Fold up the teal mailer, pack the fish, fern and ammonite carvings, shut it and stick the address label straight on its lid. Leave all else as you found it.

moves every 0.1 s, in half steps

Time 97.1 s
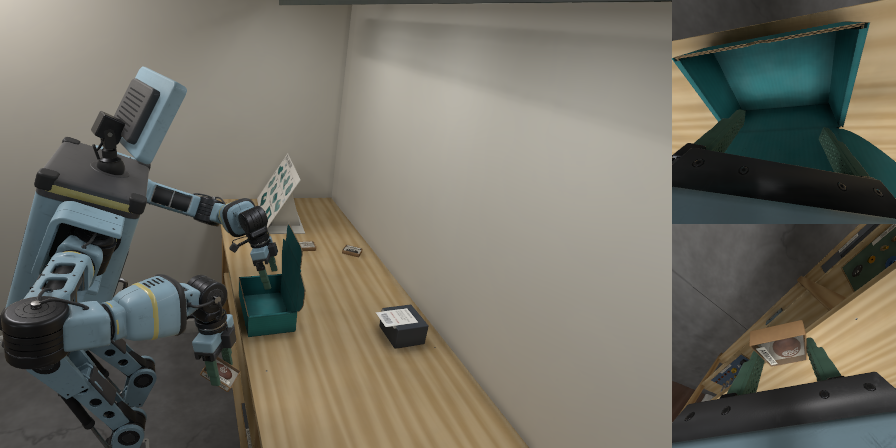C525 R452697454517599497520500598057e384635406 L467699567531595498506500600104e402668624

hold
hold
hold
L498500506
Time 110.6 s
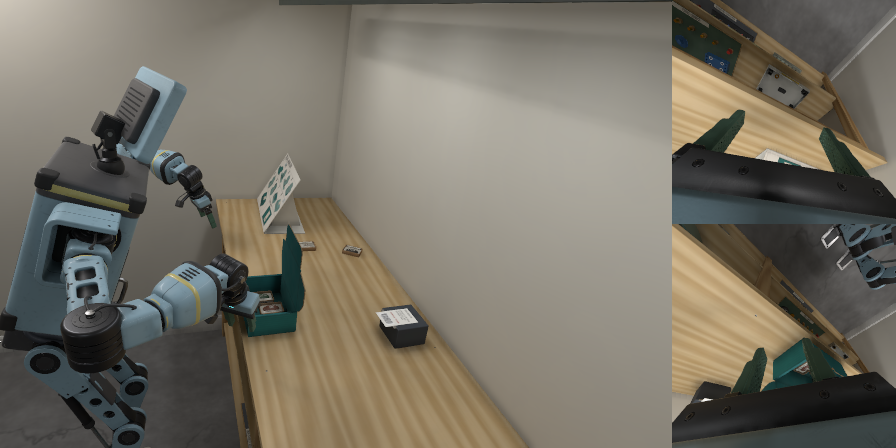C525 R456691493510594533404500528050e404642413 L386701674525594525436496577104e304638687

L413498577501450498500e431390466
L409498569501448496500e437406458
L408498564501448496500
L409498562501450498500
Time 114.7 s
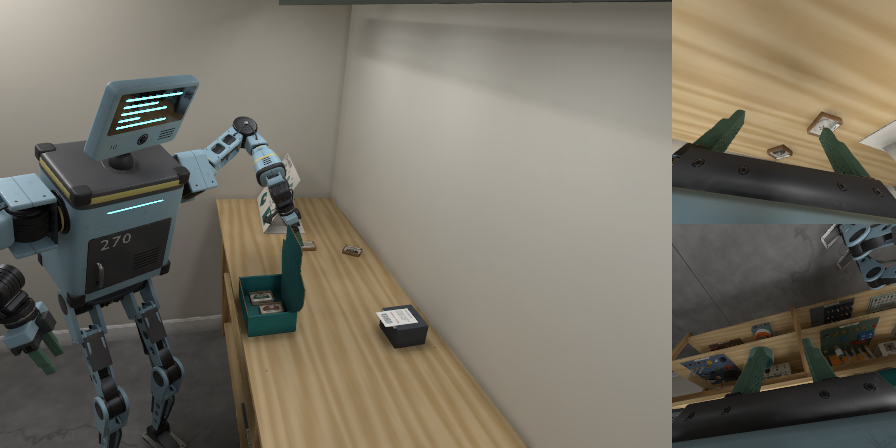C525 R361691447533594509472500596050e266642448 L482700647534593515461500592104e419609688

hold
hold
L536510521505486496500
L571518541508474493500
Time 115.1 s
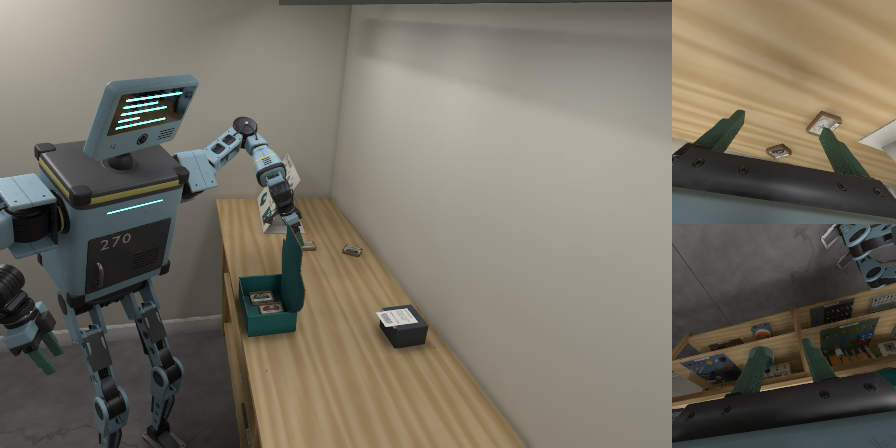C525 R361691447533594509472500596050e266642448 L482700648534593515460500592104e421610688

L585522549510468492500
L586520551511468489500
L583520550511468489500
L583520550511468489500
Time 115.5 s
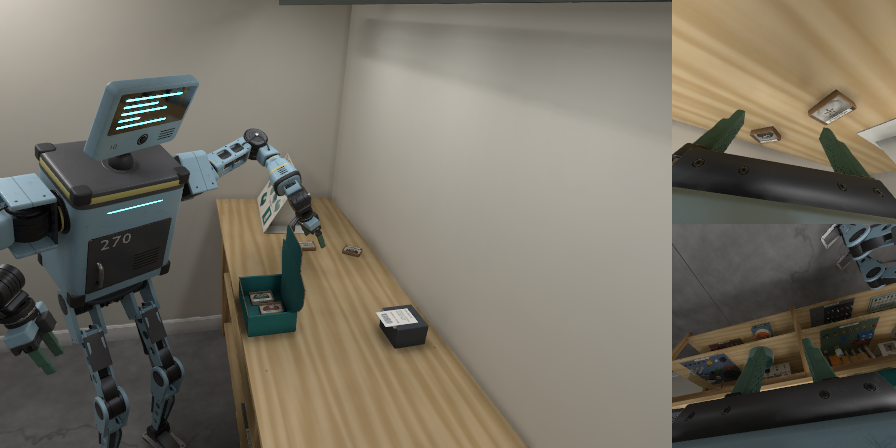C525 R361691447533594509472500596050e266642448 L503705660535588532437496578104e431621686

L585520549511468489500
L585520549511468489500
L585520549511468489500
L585518549511468489500
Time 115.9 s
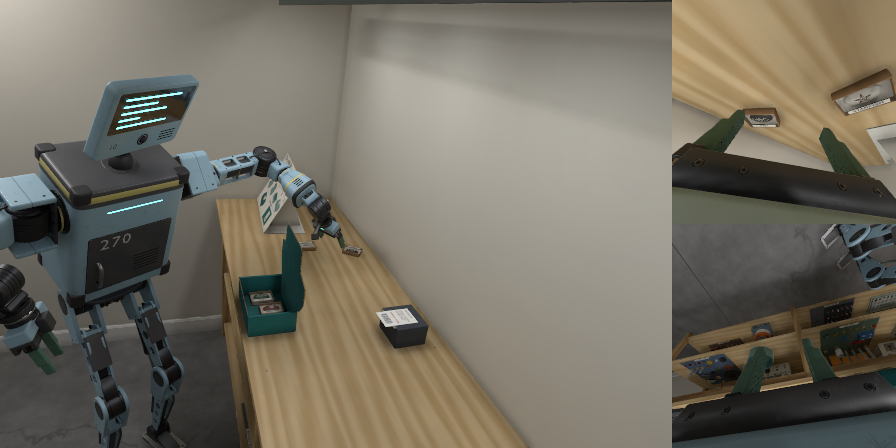C525 R361691447533594509472500596050e266642448 L521710670531583546421496561104e441637681

L584518547511468489500
L582518546511468489500
L571518539511472489500
L560514535510476492500
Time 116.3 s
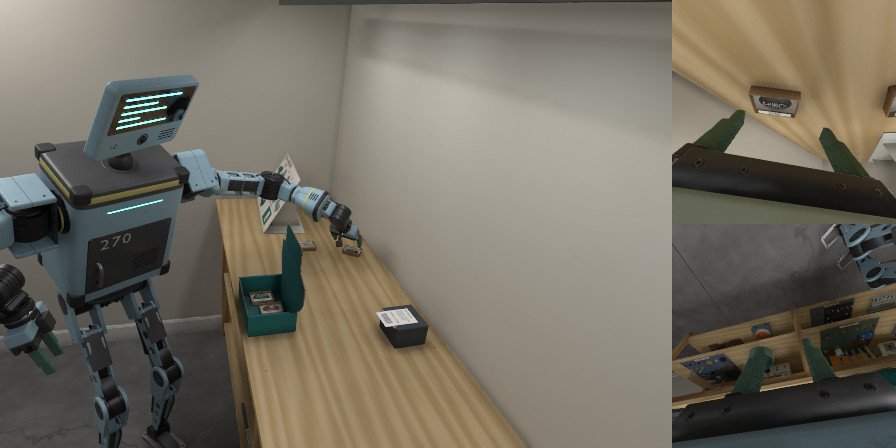C525 R361691447533594509472500596050e266642448 L535713679525578557410498542104e451657669

L552510529508480493500
L532504518507488495500
L513500506
hold
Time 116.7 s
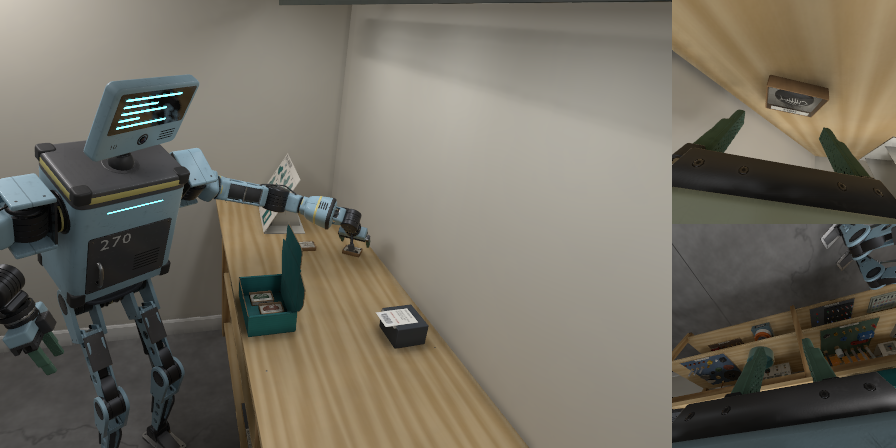C525 R361691447533594509472500596050e266642448 L544716684520574564405499531104e457663657

hold
L502500499
hold
L499502498
